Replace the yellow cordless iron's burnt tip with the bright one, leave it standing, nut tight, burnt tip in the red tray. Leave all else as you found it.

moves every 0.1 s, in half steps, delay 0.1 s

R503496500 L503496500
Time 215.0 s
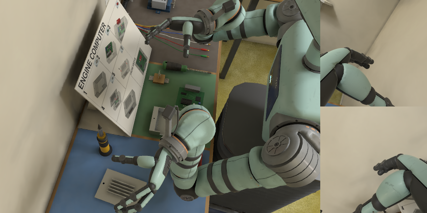C559 R512628368459513410409495541080t513490603i518589604m503590605e551685440 L488639289403517484485505599081t513510603i518411604m503411605e534706307

B498504501
B494514504
B489526507
B483537511
B479546514
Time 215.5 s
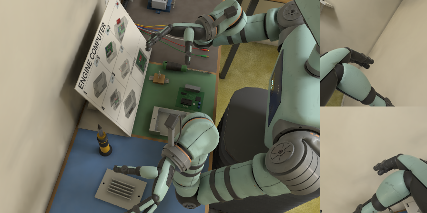C559 R513628360461513409408496539080t513490603i518589604m503590605e551684433 L490638280403517483483506598081t513510603i518411604m503411605e536706300

B477552515
R503498498 B476554515
B477552515
B479546513
B483538511
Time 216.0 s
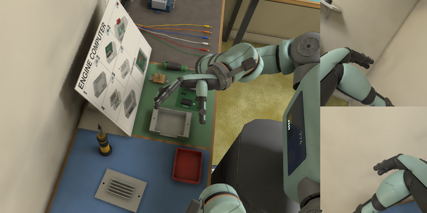C559 R519628320466514407406495534080t513490603i518589604m503590605e552685399 L500639240404517477478505597081t513510603i518411604m503411605e544706265

B488528508
B494515505
hold
hold
hold
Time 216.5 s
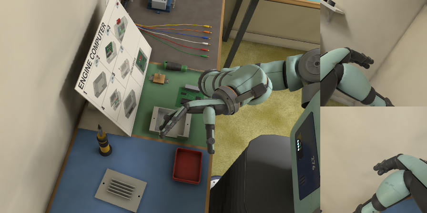C559 R521628308468513406405495532080t513490603i518589604m503590605e554685384 L504639227405517475476505597081t513510603i518411604m503411605e549705250

hold
hold
hold
hold
hold
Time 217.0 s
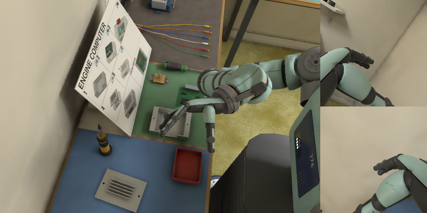C559 R521628308468513406405495532080t513490603i518589604m503590605e553685384 L505639227405517475476505597081t513510603i518411604m503411605e549706249

R502496503 L502494503
R506484501e512510469 L506484501e503488498
R507468500e528514437 L507468500e509472496
R508460497e538506430 L506462498e516464495
R504468499e540506433 L504468499e518470494
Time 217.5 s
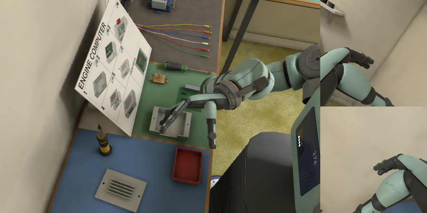C559 R521623308468513406405495532080t513490603i518589604m503590605e556686376 L505634227405517475476505597081t513510603i518411604m503411605e549702249

R500484503e537514435 L500484503e514484495
R497498502e524516452
Re509510478 L497500502
R500498503
hold
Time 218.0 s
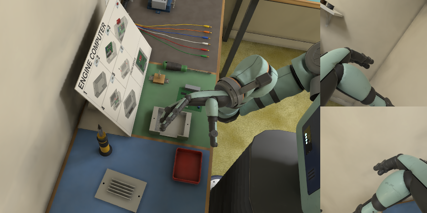C559 R521621308468513406405495532080t513490603i518589604m503590605e563688362 L504632227405517475476505597081t513510603i518411604m503411605e552698248

hold
R500508507511498504500t500506501i500494501m500494500e493498535 L491498514495510494500t500494501i500506501m500506500
R491530514526494508500t500511501i500489501m500488500e487490590 L466506538490524483500t500489501i500511501m500512500
R479558533547488513500t500511501i500488501m500488500e491482639 L441514568480540473500t500489501i500512501m500512500
R470586554565480517500t500512500i500489500m500488500e509484647 L424518596471554464500t500495500i500504500m500505500
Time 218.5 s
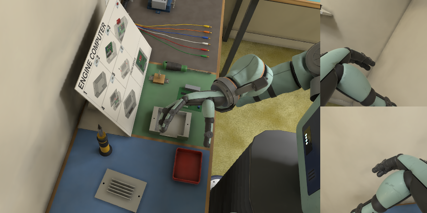C559 R519627310470525408405486527071t513497605i518580606m503582605e562687371 L499634233404525486489512599071t513503605i518420606m503419605e551698249

R472598573570476518500t500511500i500489500m500488500 L423522614465564463500t500496500i500504500m500505500
R480598587572474516500t500511500i500490500m500489500 L433526624463572467500t500495500m500502500e487488490
R487592597569472516500t500513499m500496499 L449526632463576473500t501480499i500513500m500507499e487486480
R493586608565470514500t500501500i500499500m500498500 L462524640463578480500t500497500i500501500m500501500e484480475
R500574617560468513500t500503500i500496500m500498500e560484588 L475520645464580489500t500503500e483476470
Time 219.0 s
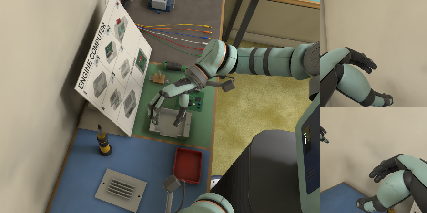C559 R513656334481575436407465487041t513514604i518567606m503568605e570684407 L480642268422556529554538575049t513489605i518430606m504426605e548695247

R506562625556468511500t501516497i500486498m500492499e562482576 L489516647468582497500e480472470
R512548630550472510500t500501500i500499500m500499500e563478568 L505512648472582503500e478470474
R516534630543474511500t500497500e562476561 L519508647479582508500e479470481
R518520611536478508500m500503501e552478546 L537504644485582514500
R516510585526484505500e535482531 L552502641495582516500
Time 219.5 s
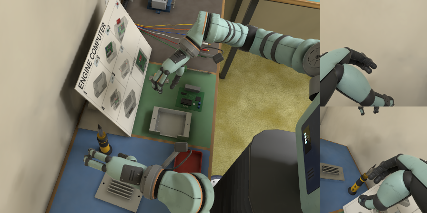C559 R515671370484594471420471448036t513516604i518564606m503565605e589679428 L481648310455568558585552505058t513496605i518426606m503425605e542687242

R510502550515490504500 L562500631507580517500
R505498516507496502500t500499500 L572494624521578519500
L573484602537572517500
L567474577551560512500
L550468548558542504500e514520519
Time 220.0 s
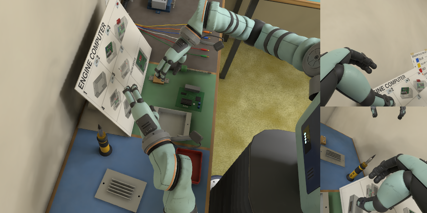C559 R517672380483596480424474440040t513513604i518565606m503566605e594676432 L500646345496550587561569462058t513496605i518425606m503425605e540685245

L531468522558526497500e515520514
L510476500554512490500e521526512
L487490480550500483500e543548531
R502496499 L461510467549486472500e568570554
L433534460552474452500e580570565
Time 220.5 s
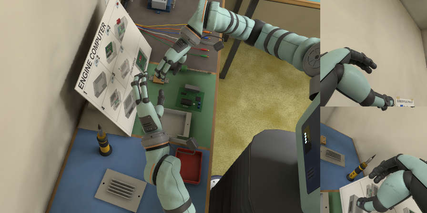C559 R517672380483596480424474440040t513513604i518565606m503566605e594676432 L503640347511501599564577492058t513496605i518425606m503425605e547693250

L426552458544468445500
L434558462530470450500
L445570466517472453500e491494457
L446590468508472450500
L450612470498472444500
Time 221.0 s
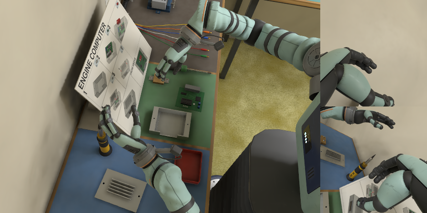C559 R517672380483596480424474441040t513513604i518565606m503566605e594676432 L483656337476475594588536532058t513496605i518425606m503425605e557703252

L459628475494474438500
L472638476491478434500
L488638477489480438500
L500624480488484447500
L509602481489488456500
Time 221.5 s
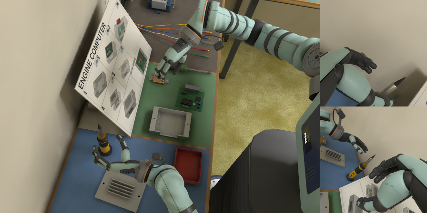C559 R517672380483596480424474441040t513513604i518565606m503566605e594676432 L474695330449504586585488551058t513496605i518425606m503425605e556701245

L509564486493494470500
L504524492496498488500
hold
hold
hold
hold
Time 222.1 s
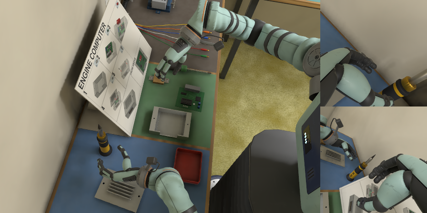C559 R517672380483596480424474441040t513513604i518565606m503566605e594676432 L475707328448517584580475555058t513496605i518425606m503425605e557701243

L502494499
R504494495 L503492498
hold
hold
L494512522500484500500t500499500i500501500m500502500
L483528547500470500500t500495500i500502500
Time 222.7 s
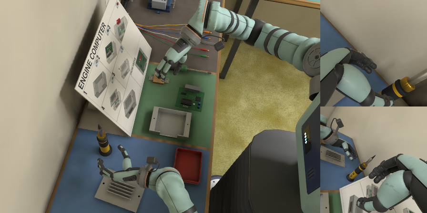C559 R517672380483596480424474441040t513513604i518565606m503566605e594676433 L475706328448517584580475555058t513496605i518425606m503425605e557701243

L477532559500468500500t501481498i500512499m500507499e483488602
L474526559500472500500t500497500i500504500m500503500e471468596
L470514550500482500500t500486498i500510499m500507499e477466587
L468504541500492500500t499507500i500497500m500500501e479464573
L466500535500496500500m500499500e479462563
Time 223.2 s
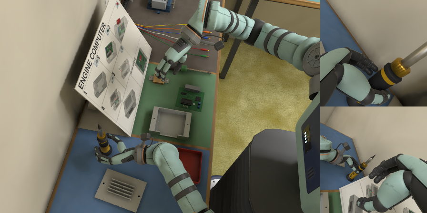C559 R517672380483596480424474441040t513513604i518565606m503566605e594676433 L467714342429516569564475572042t513486604i518433605m504431605e553698268

L468496531
L481496519m500499500
hold
hold
hold
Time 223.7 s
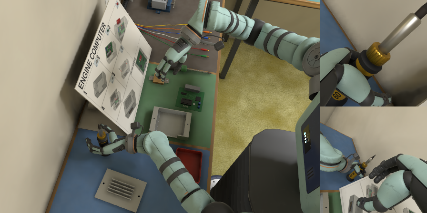C559 R517672380483596480424474441040t513513604i518565606m503566605e594676433 L460715349428516567563475574049t512491604i518430605m504430605e550691279

hold
hold
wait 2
Lt500494500i500505500m500505500
hold
Li500505500m500505500
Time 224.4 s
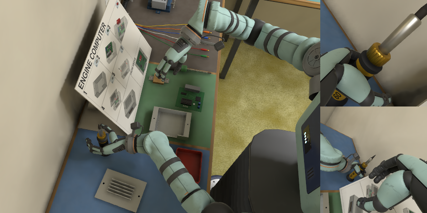C559 R517672380483596480424474441040t513513604i518565606m503566605e594676433 L461715349428516567563475574048t512491604i518431605m504431605e550691279

Lt500496500i500505500m500505500
Lt500496500i500505500m500505500
Lt500496500i500505500m500505500
Lt500496500i500505500m500505500
Lt500497500i500505500m500505500
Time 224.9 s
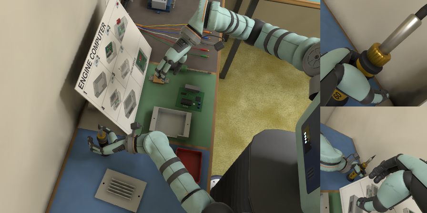C559 R517672380483596480424474441040t513513604i518565606m503566605e594676433 L461715349428516567563475574032t512484604i518439605m504439605e550691279

Lt500496500i500505500m500505500
Lt500496500i500505500m500505500
Lt500496500i500505500m500505500
Lt500496500i500505500m500505500
Lt500496500i500505500m500505500
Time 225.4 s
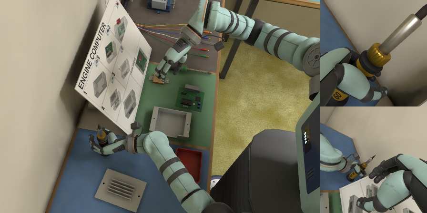C559 R517672380483596480424474441040t513513604i518565606m503566605e594676433 L461715349428516567563475574020t513478604i518447605m504446605e550691279

Lt500496500i500505500m500505500
Lt500496500i500505500m500505500
Lt500496500i500505500m500505500
Lt500496500i500506500m500505500
Lt500495500m500505500
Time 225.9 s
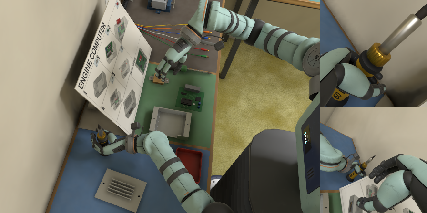C559 R517672380483596480424474441040t513513604i518565606m503566605e594676433 L461715349428516567563475574007t513473604i518454606m504454606e550691279

Lt500495500i500500499
Lt501486495i499512495m500504497
Lt504472485i498523487m501509493
Lt506463475i497530480m501512491
Lt506469478
